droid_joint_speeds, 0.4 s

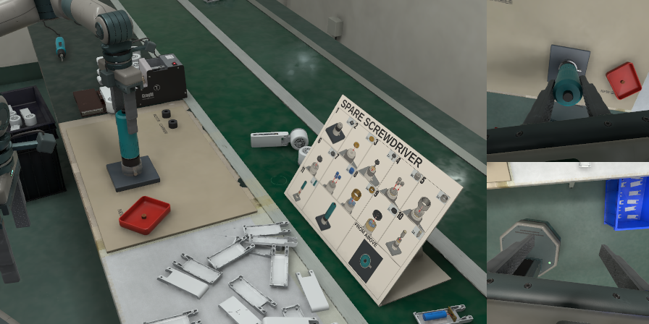R joints 100 64 -76 134 110 -103 73, 408 -309 236, 0 0 -100, 0 -100 0, 128. L joints 99 39 -92 104 97 -92 95, 597 195 169, 0 0 -100, 51 -86 0, 47. Torso joints 598. Base. Camera 651 -1083 897, 16 81 -56, 98 -19 0

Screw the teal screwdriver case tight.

[0.00, 0.00, 0.00, 0.00, 0.00, 0.00, 0.00, 0.00, -0.06, 0.00, 0.08, 0.00, -0.04, -0.06, -2.04, 0.71, 0.002, 0.000, 0.000, 0.000]
